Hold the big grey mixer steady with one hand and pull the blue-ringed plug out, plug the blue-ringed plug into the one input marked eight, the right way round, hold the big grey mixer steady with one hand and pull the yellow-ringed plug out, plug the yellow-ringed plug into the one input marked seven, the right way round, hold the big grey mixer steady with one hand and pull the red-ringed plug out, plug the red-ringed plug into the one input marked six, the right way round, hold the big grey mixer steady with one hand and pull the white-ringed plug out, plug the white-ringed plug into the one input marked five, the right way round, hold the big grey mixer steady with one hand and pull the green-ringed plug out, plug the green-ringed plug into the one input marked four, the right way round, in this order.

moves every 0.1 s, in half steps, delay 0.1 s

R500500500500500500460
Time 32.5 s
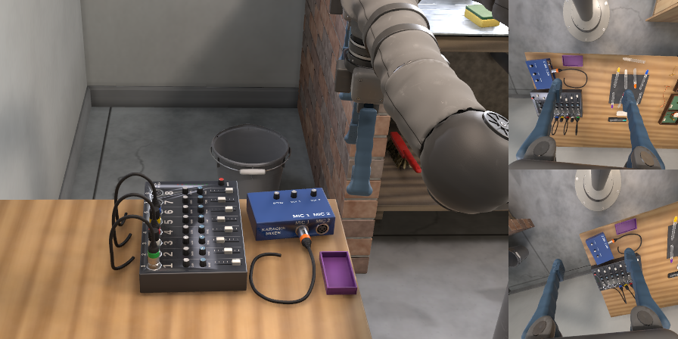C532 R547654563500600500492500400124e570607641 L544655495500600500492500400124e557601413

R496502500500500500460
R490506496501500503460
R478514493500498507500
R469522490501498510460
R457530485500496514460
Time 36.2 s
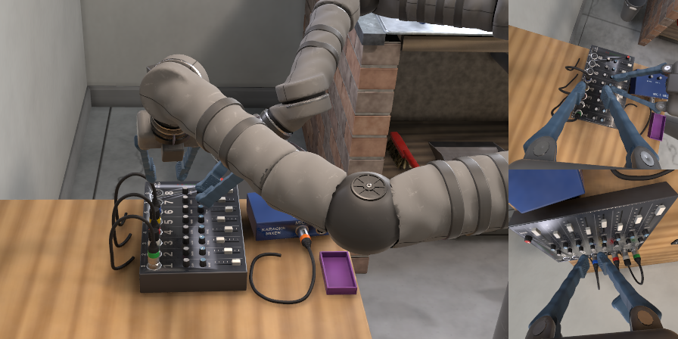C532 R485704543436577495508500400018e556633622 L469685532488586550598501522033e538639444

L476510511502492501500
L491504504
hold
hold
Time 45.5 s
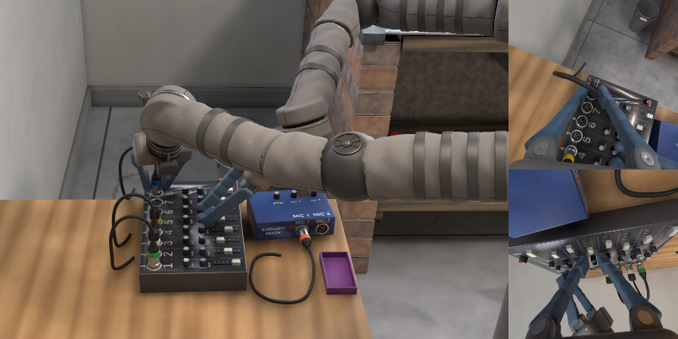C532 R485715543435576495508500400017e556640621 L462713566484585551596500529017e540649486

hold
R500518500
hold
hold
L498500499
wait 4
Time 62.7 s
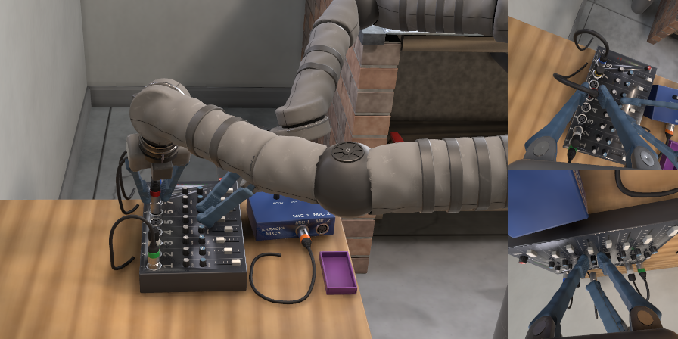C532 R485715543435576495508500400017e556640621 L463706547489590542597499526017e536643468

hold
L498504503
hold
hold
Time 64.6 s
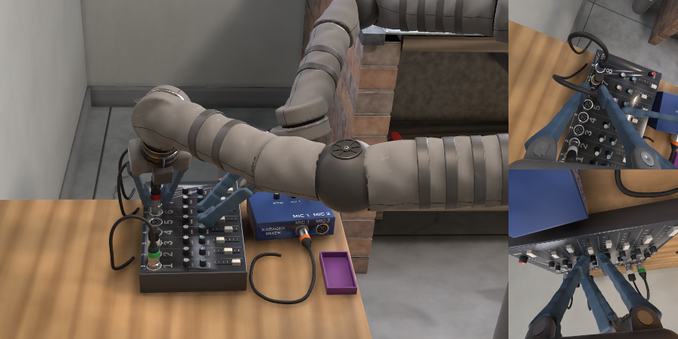C532 R485715543435576495508500400017e556640621 L463711550489590542597500526017e537645473

L501532498
L501536498
L501534498
hold
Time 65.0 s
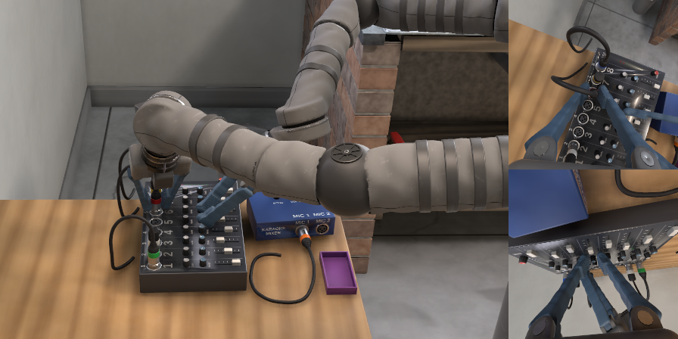C532 R485715543435576495508500400017e556640621 L463713550488590543597500526017e537647473

hold
R500520500 L500512500
L498498499
L497496501
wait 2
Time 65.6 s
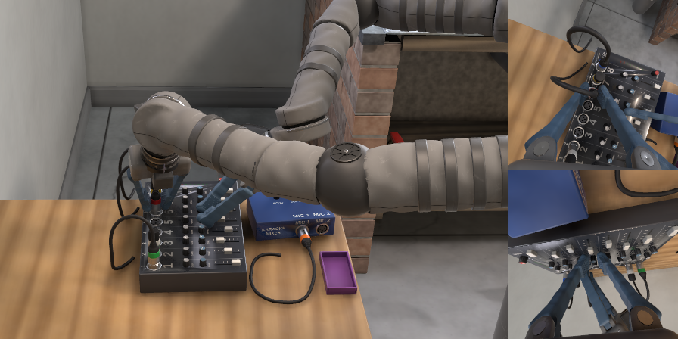C532 R485715543435576495508500400017e556640621 L463713550489590543597500526017e537646473

hold
R500518500 L498496499500500500516
hold
hold
hold
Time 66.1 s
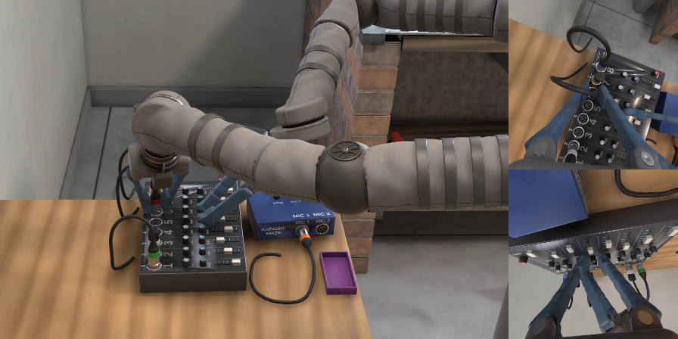C532 R485715543435576495508500400017e556640621 L463713550489590542597500526017e537646474

hold
L500502500
L502502494
L504498479
L507498452494502498500
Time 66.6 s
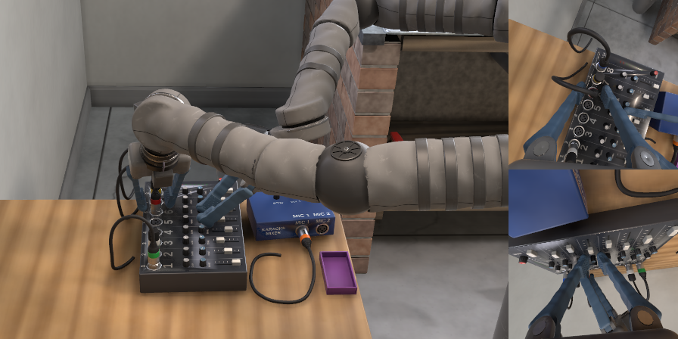C532 R485715543435576495508500400017e556640621 L463712550489590542597500526033e537646473

L507498424488504497500
L507500403482506495500e497486444
L505502390478506493500e498484447
L504504392480506494500
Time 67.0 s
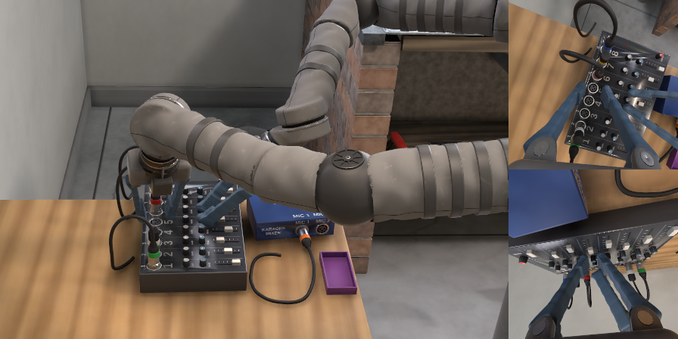C532 R485715543435576495508500400017e556640621 L464712538490593536597500524033e536644465

L504506403
L506506423
L506506442
L506506464
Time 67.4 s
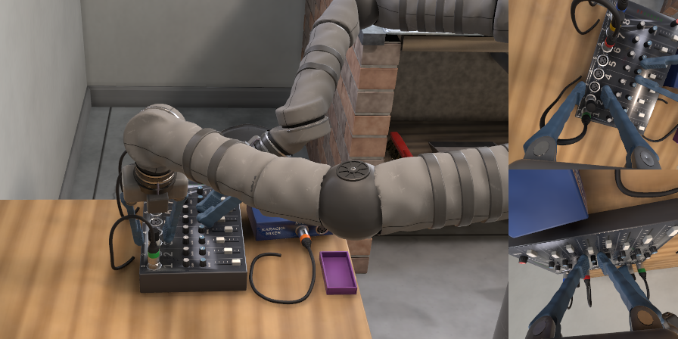C532 R485715543435576495508500400017e556640621 L465712523493595530598501522033e537643456

hold
hold
hold
hold
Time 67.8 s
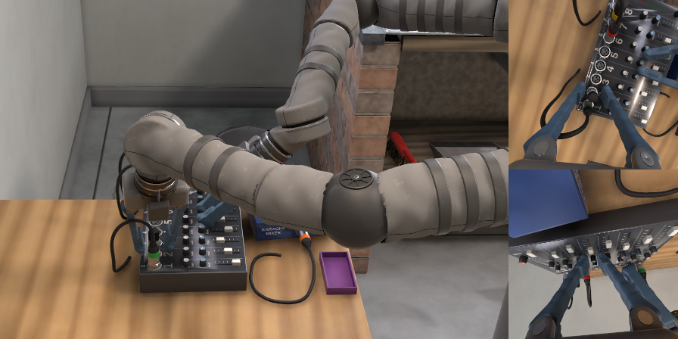C532 R485715543435576495508500400017e556640621 L466713520493595530598500522033e537643451

L498500499
L498500499500500500467
hold
hold
hold
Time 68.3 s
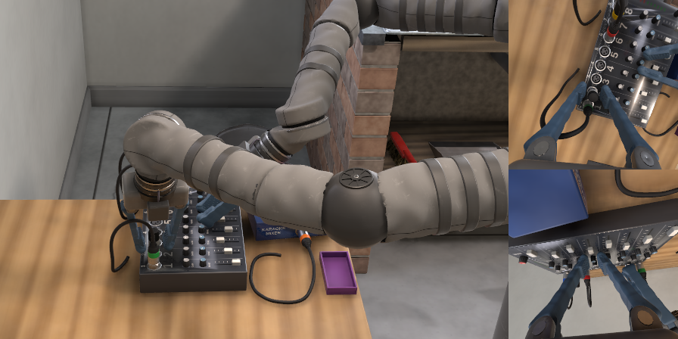C532 R485715543435576495508500400017e556640621 L466713520493595530598500522020e537643451

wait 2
L497498501
L494492501
L494486501
L494484501
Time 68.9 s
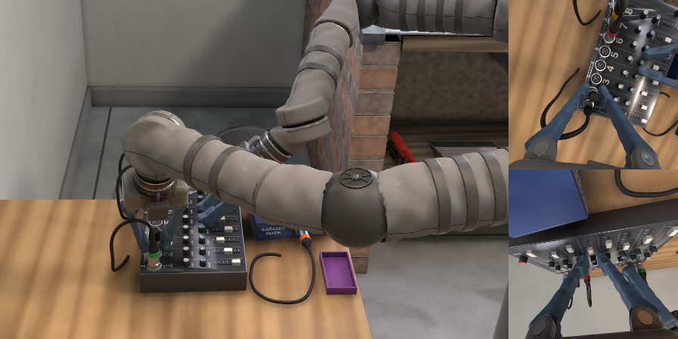C532 R485715543435576495508500400017e556640621 L466713520494595529598500522017e537643452

L494480501
hold
L497480501
hold
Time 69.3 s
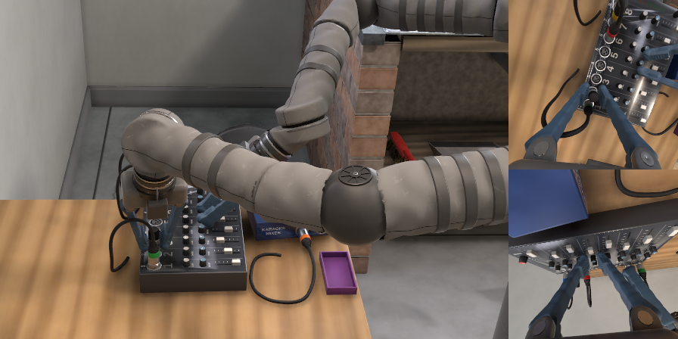C532 R485715543435576495508500400017e556640621 L465712520494595529598500522017e537642452

hold
hold
L498500499
hold
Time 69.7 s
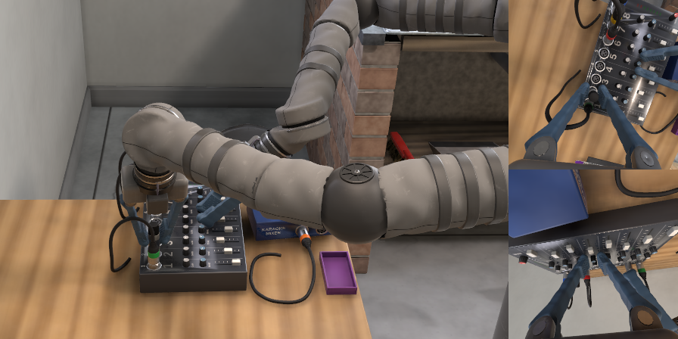C532 R485715543435576495508500400017e556640621 L465710520493595530598500522017e537641452

hold
L498488499
L499478502
L496470514
L496472533
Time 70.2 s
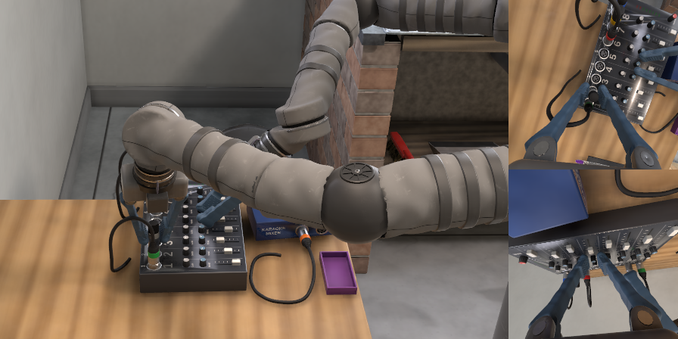C532 R485715543435576495508500400017e556640621 L465708520493595530598500522017e537640451

L493482567
L492492592
L491504605
L491512601
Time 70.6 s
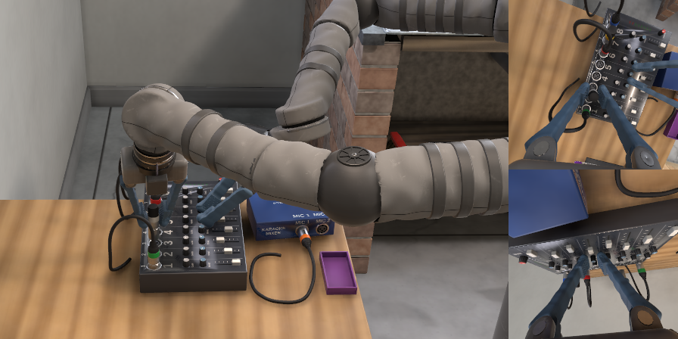C532 R485715543435576495508500400017e556640621 L465705528494595530598500522017e536638459

L493518576
L494520551
L496516526
hold
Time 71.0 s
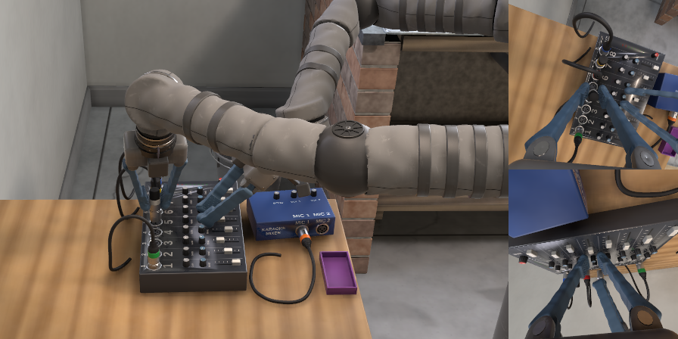C532 R485715543435576495508500400017e556640621 L464707542493595530598500522017e536639475

hold
hold
hold
L500506500
L500510500
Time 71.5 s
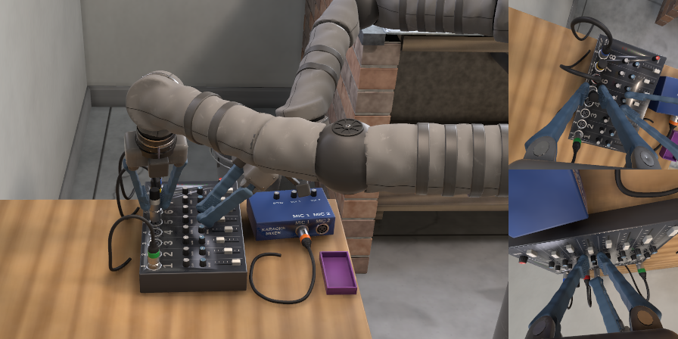C532 R485715543435576495508500400017e556640621 L464708543493595530598500522017e536640476

L500512500
L500512500
L499514502
L499514502
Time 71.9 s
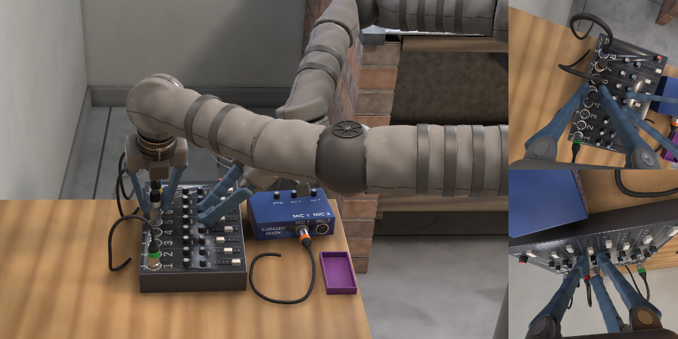C532 R485715543435576495508500400017e556640621 L464709543493595530598500522017e537640476

hold
hold
hold
L498510499
L498516499
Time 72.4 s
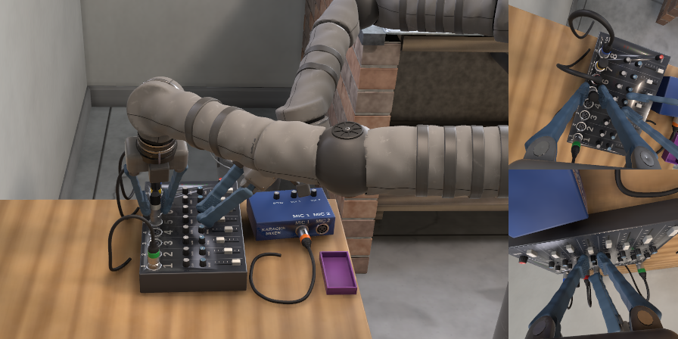C532 R485715543435576495508500400017e556640621 L464711543493595530598500522017e537641477

L501524498
L501532498
L501534498
L501538498
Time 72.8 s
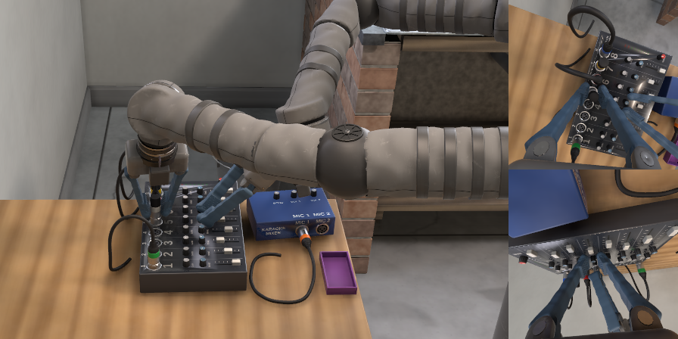C532 R485715543435576495508500400017e556640621 L464713543493595530598501522017e537642477

L501534498
hold
R500520500
hold
hold
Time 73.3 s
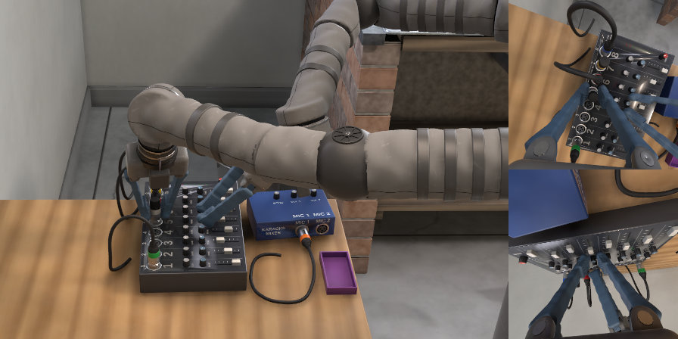C532 R485715543435576495508500400017e556640621 L464713543492595530598501522017e537643477

L500512500
L498500499
L498496499
L497496501501500498500
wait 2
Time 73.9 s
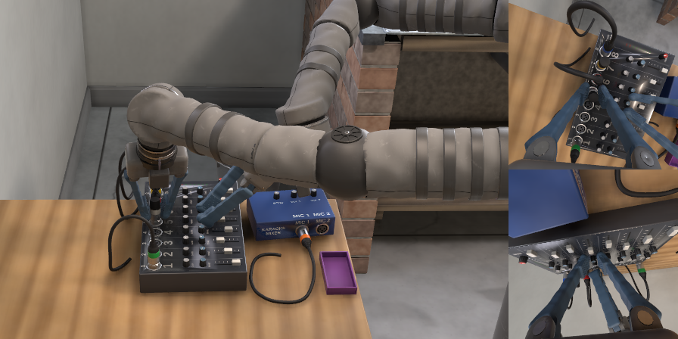C532 R485715543435576495508500400017e556640621 L464713543493595530598500522017e537642477

R500518500
hold
L498500499
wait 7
L500502500500500500516
hold
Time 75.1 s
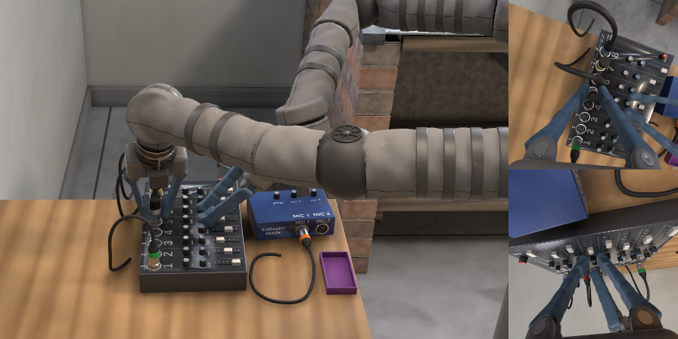C532 R485715543435576495508500400017e556640621 L464713543493595530598500522017e537642477

hold
hold
hold
hold
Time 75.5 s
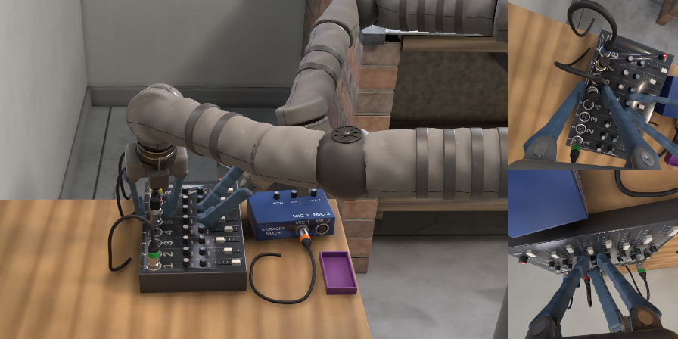C532 R485715543435576495508500400017e556640621 L464713543493595530598500522033e537642477

L499496497
L500482488
L503464473
L505440451
L508420432
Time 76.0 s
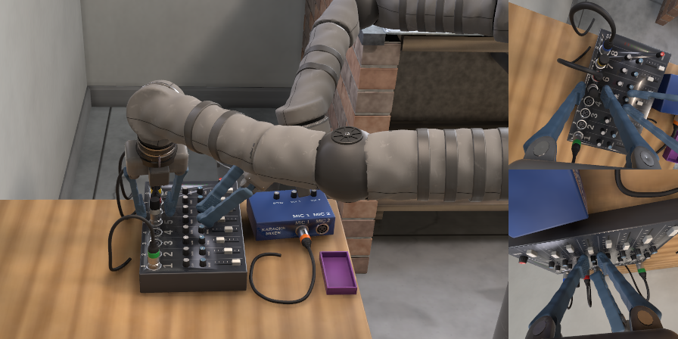C532 R485715543435576495508500400017e556640621 L464710541493595530598500522033e536641474

L507406417503502499500
L508404408
L509414395503504499500
L509430385503504499500
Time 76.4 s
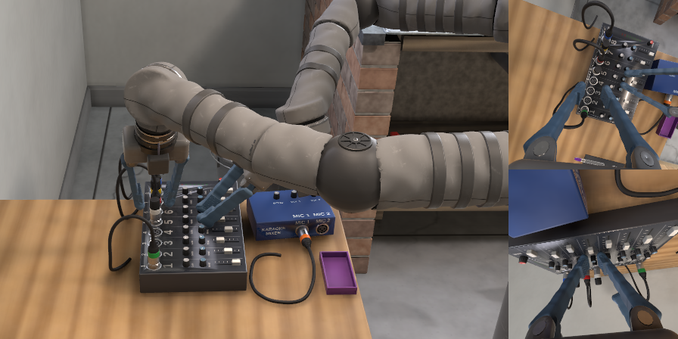C532 R485715543435576495508500400017e556640621 L465694526492595531598501521033e536632454

L508458378503504499500
L510486383504504498500
L507520410
L505552444
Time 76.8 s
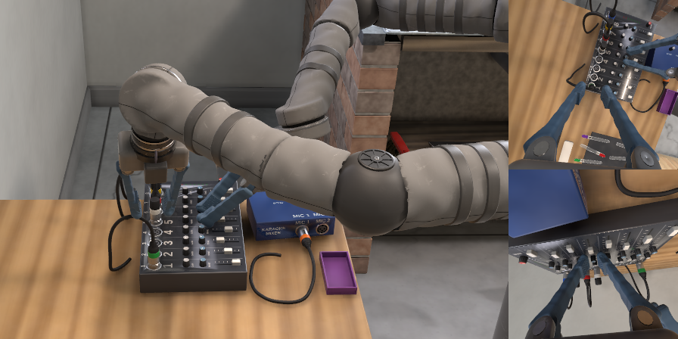C532 R485715543435576495508500400017e556640621 L467689509493594533598501520033e538630441

L501584484
L499604513
L496604528
L496592533
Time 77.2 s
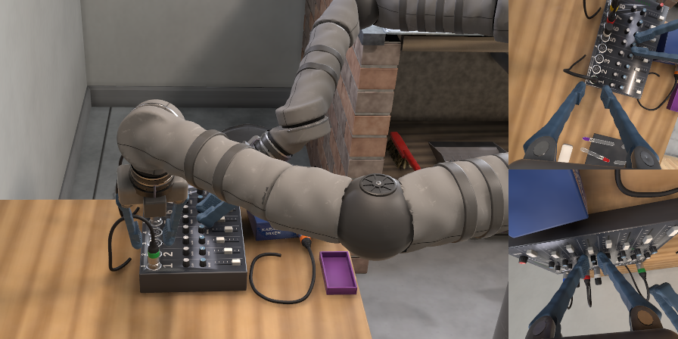C532 R485715543435576495508500400017e556640621 L467701506494594533598500519033e540635437

L496570528
L498550522
L499530513
hold
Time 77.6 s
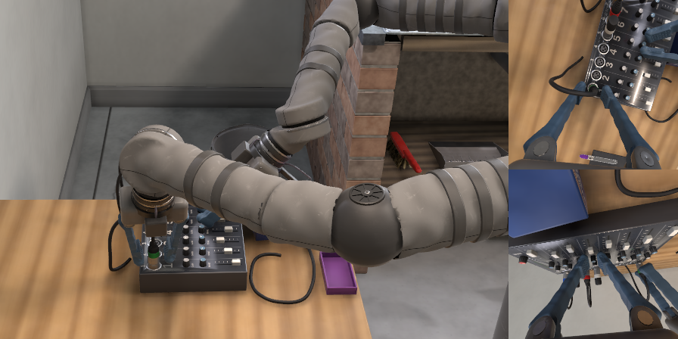C532 R485715543435576495508500400017e556640621 L467713510494594533598500519033e539643442

hold
hold
L498500499500500500467
hold
hold
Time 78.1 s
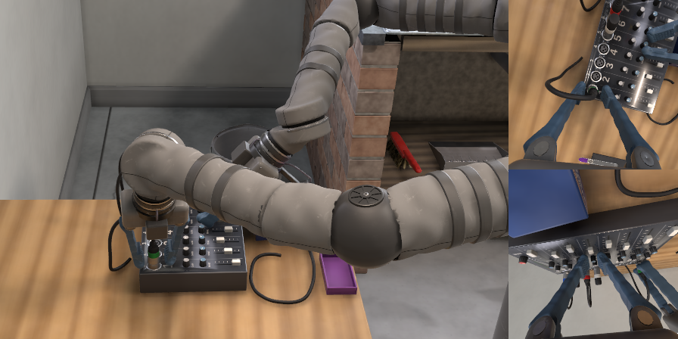C532 R485715543435576495508500400017e556640621 L467713511494594533598500519033e539643442

hold
hold
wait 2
L497498501
L494492501
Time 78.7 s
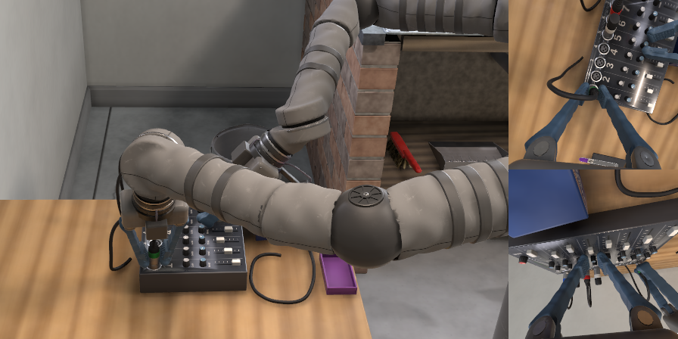C532 R485715543435576495508500400017e556640621 L467713511494594533598500519017e539643442

L494486501
L494482501
L494480501
L497480501
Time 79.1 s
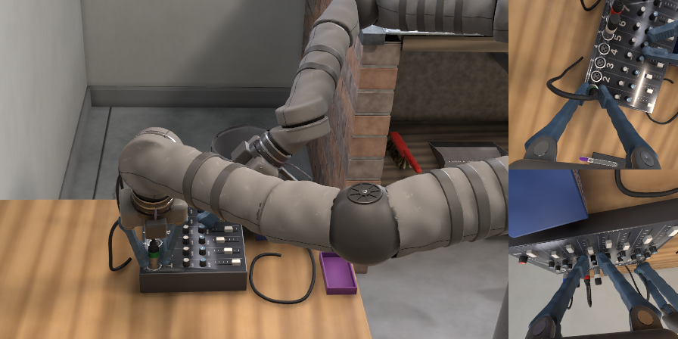C532 R485715543435576495508500400017e556640621 L466713511495594533598499519017e539643443

L497482501
L497484501
L498490499
hold
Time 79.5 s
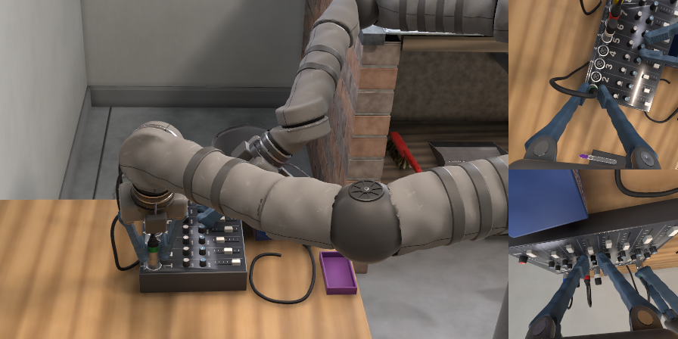C532 R485715543435576495508500400017e556640621 L466710511494594533598499519017e539641442

hold
hold
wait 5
L498492499
L499480502
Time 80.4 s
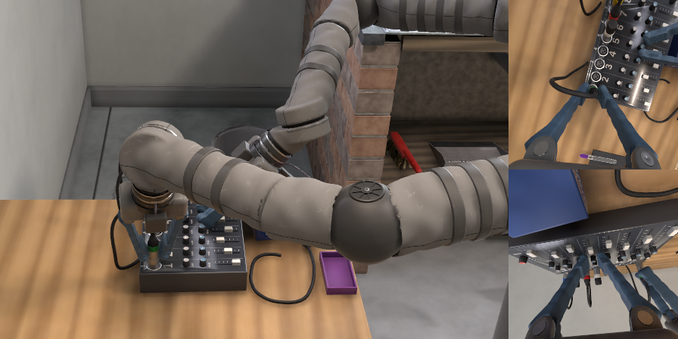C532 R485715543435576495508500400017e556640621 L466710511494594533598500519017e539641442

L497472512
L497472531
L494480565
L491492593
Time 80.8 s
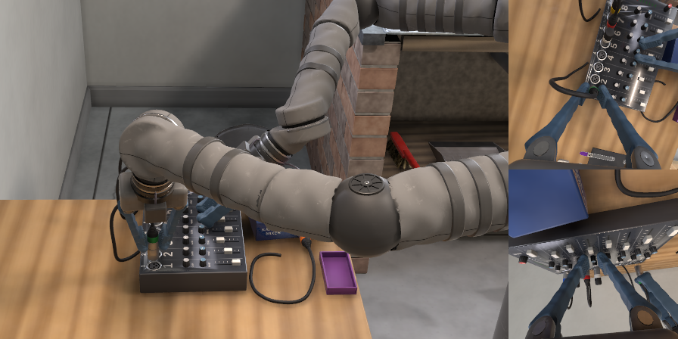C532 R485715543435576495508500400017e556640621 L466706513494594533598500519017e538639443

L489504607
L490512602
L493518576501500503500
L495522549
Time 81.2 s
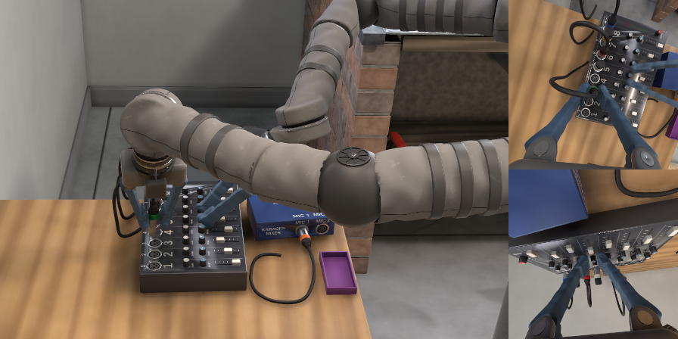C532 R485715543435576495508500400017e556640621 L465706529494594533598499519017e536639457

hold
hold
L498504503
hold
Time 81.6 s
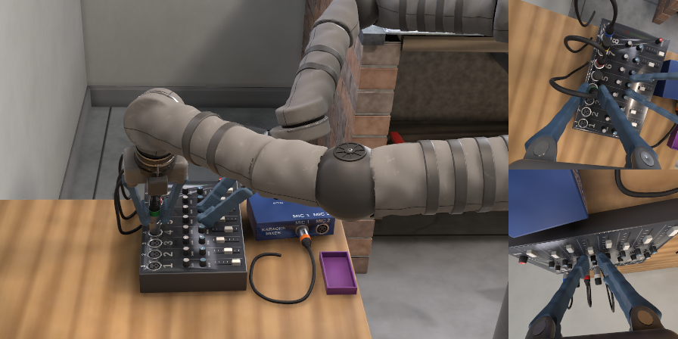C532 R485715543435576495508500400017e556640621 L465709534493594533598500519017e536640462

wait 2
L500502500
L499506502
L499508502
L499512502
L498512499
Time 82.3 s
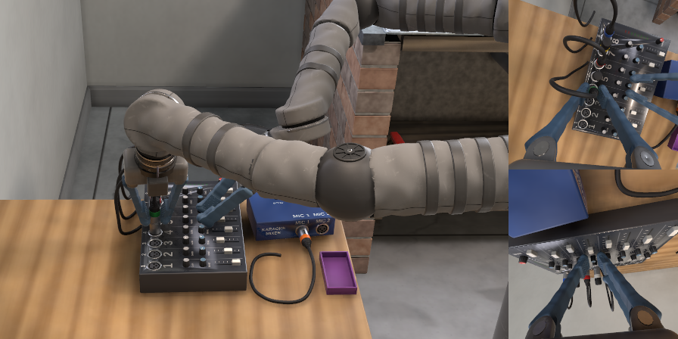C532 R485715543435576495508500400017e556640621 L465710534493594533598500519017e536641463

L498512499
L498510499
hold
hold
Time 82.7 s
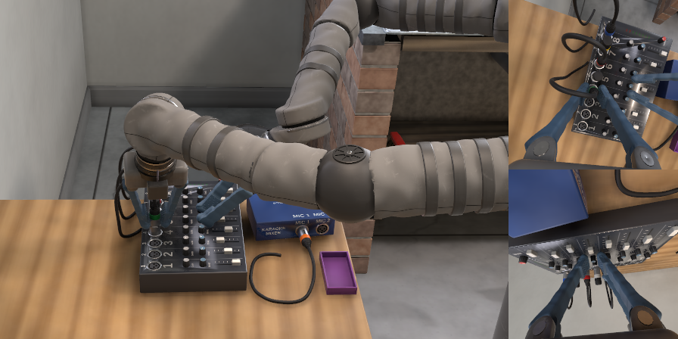C532 R485715543435576495508500400017e556640621 L465711534493594534598500519017e536642463

hold
L498510499
L499516497
L499526497
L501532498
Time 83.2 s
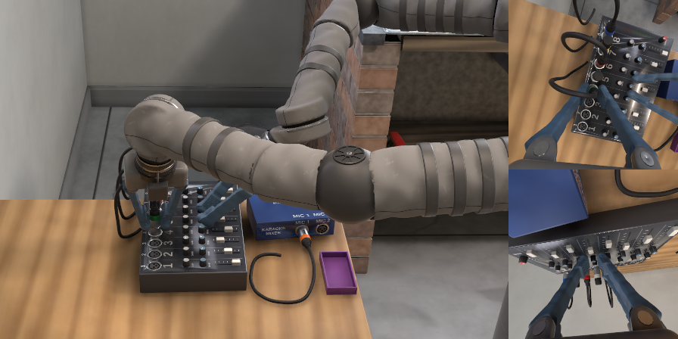C532 R485715543435576495508500400017e556640621 L465712534493594534598500519017e536642463

L501534498
L502538497
R500520500 L502534497
hold
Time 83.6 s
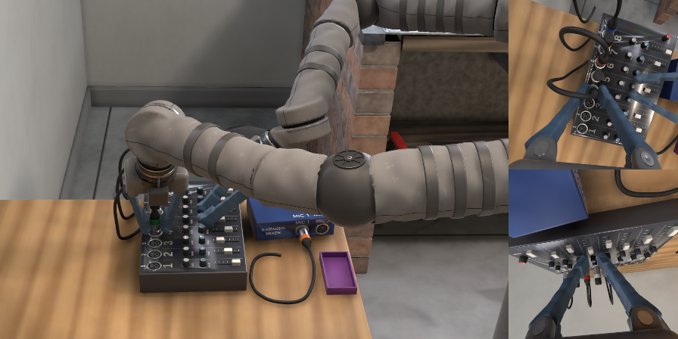C532 R485715543435576495508500400017e556640621 L465714534493594534598501519017e536643463

hold
L501514498
L498500499
L498496499
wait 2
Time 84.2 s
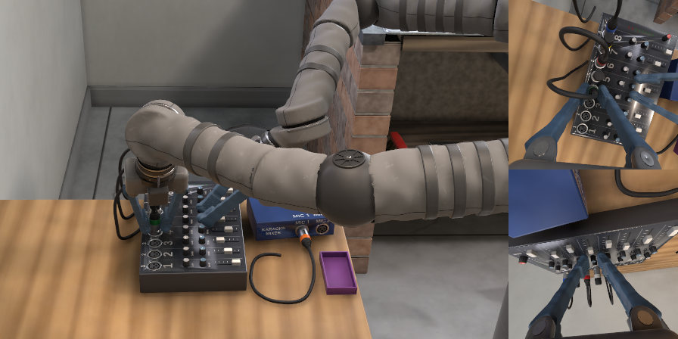C532 R485715543435576495508500400017e556640621 L465714534493594534598501519017e536643463

hold
R500518500 L498496499501500498516
hold
hold
hold
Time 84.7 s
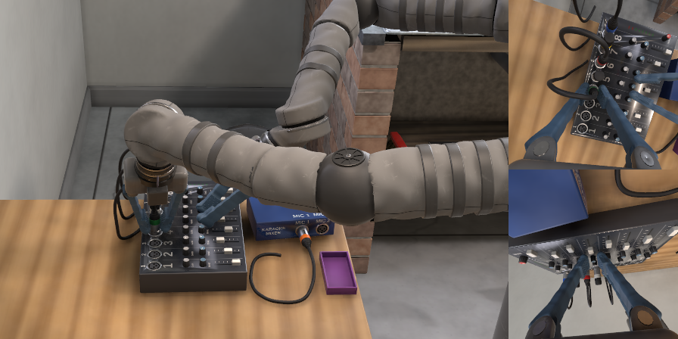C532 R485715543435576495508500400017e556640621 L465714534494594534598500519017e536643464

hold
hold
R500512500 L499496497
R500502500 L501482491
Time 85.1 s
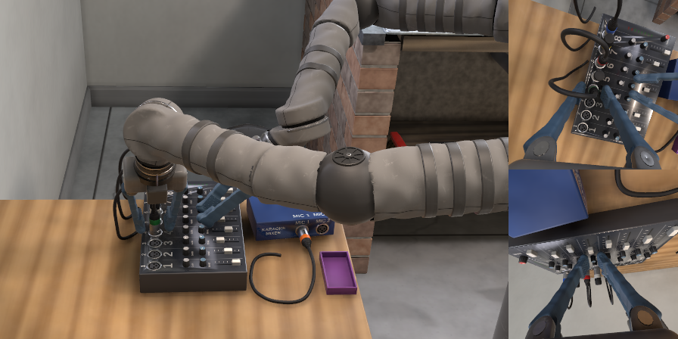C532 R485715543435576495508500400017e556640621 L464713534494594534598500519033e536643463

R503484499 L500460481
R506460502 L502434471
R514432504500500500540 L504412467
R525416509500500500540 L504394464
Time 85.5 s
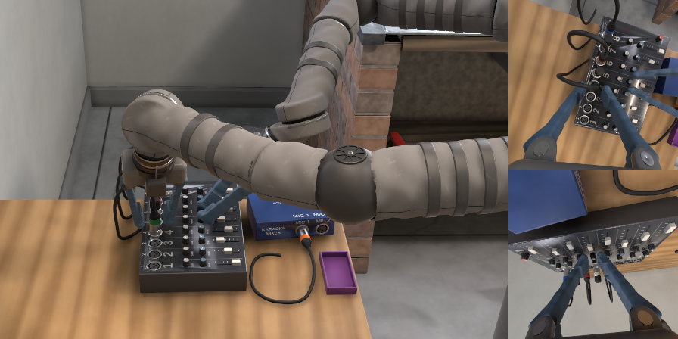C532 R486712543436577495508500400018e556638621 L464706531494594534598500519033e536640460

R539410510500500500540 L510386469500500500540e502444459
R548412514500500500540 L520386475498500499540
R554418515500500500540 L537396478498500499540
R551428516501500498540 L554410477498500499540
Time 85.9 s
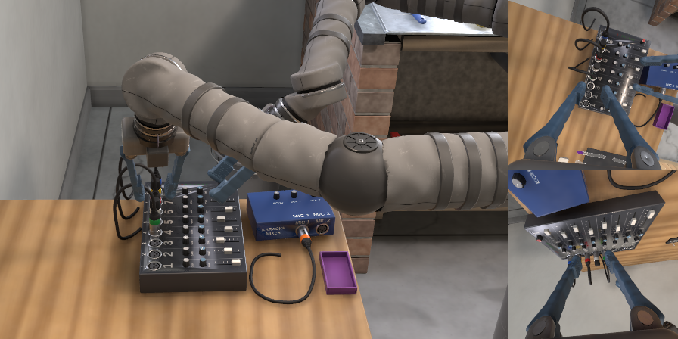C532 R492697545436576495508500400058e557629625 L466688526493594534598500519038e536631453

R545442512501500498540 L559430478500500500540
R534456510501500498540 L553450479501500498540
R522472507500500500540 L537470486501502498540
R511484505500500500532 L521486492499502497540
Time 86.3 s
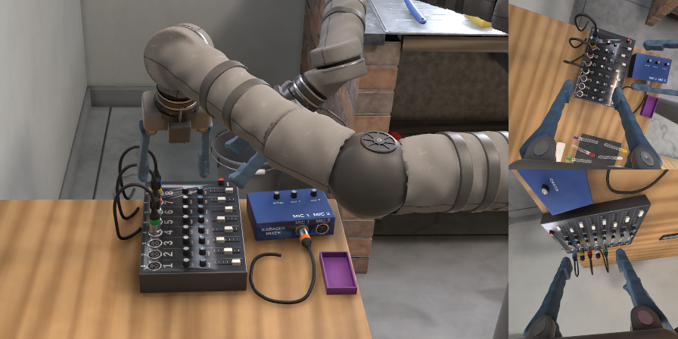C532 R499688547436577495509500400105e560621629 L475677522493594533598501519094e538625442

L511494497499502497516
L503498499
L500500500500500500500
hold
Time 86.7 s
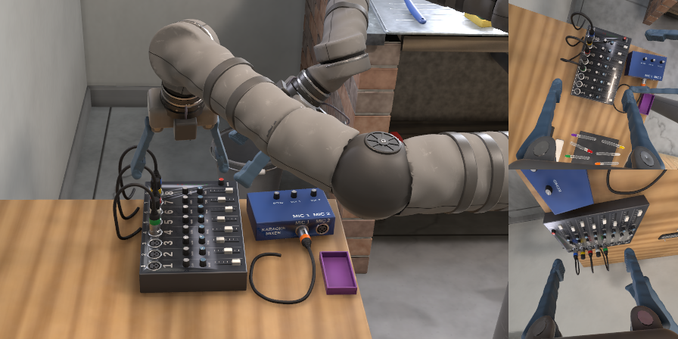C532 R500687547436576495509500400124e560620630 L477676522494594533598500519124e539624440

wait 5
L502498501
hold
hold
hold
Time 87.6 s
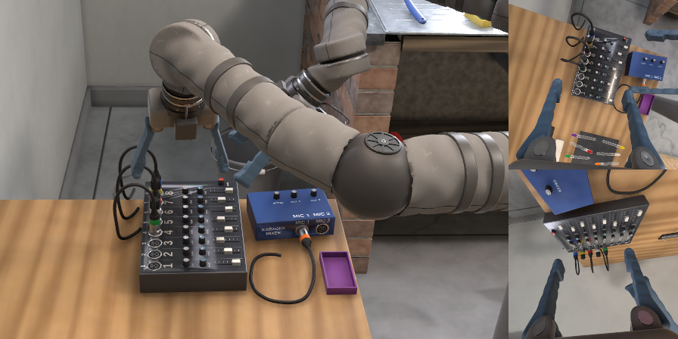C532 R500687547436577495509500400124e560620630 L477676522494594533598500519124e539624440

hold
hold
hold
hold
